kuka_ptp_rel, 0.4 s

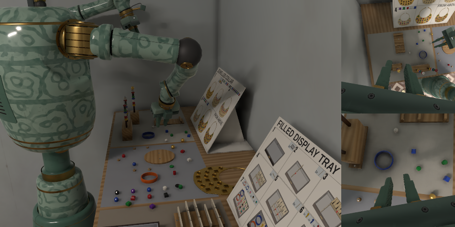R joints 83 45 -121 104 -113 30 -10, 427 -145 81, 18 46 -87, 92 -38 -1, 23. L joints 99 33 -79 81 -113 99 -41, 557 124 408, 19 -34 -92, -86 -50 0, 26. Torso joints 455. Base. Camera -505 -1140 591, 67 67 -32, 70 -71 -4

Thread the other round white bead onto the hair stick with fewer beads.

R: PTP_REL {A1 -4.69, A2 -1.13, A3 -0.40, A4 -7.30, A5 9.47, A6 -4.67, A7 -11.43}
L: PTP_REL {A1 0.00, A2 0.04, A3 0.01, A4 0.07, A5 0.00, A6 0.00, A7 0.03}
